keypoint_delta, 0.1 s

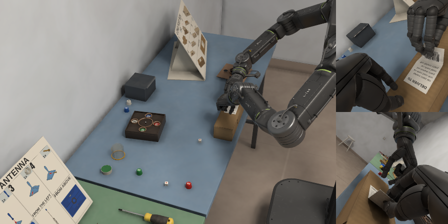R 259 1055 1502, -23 83 -51, -33 -56 -76, 0, tips 13 37 103, 18 45 105, 3 44 106, -11 40 101, -23 40 92. L 224 1044 1408, 13 98 16, 70 2 -72, 4, tips 12 -27 104, 13 -51 105, 5 -37 62, -9 -34 55, -18 -33 50. Base. Camera 1920, -1 60 80, 100 3 0

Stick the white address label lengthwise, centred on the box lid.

R500502500501501501500501501t499505498i499492497m501494497r501500500l500500500 L512509531504499498498499505t500501500i499500500m500500500r500500499l500500500 B500500500
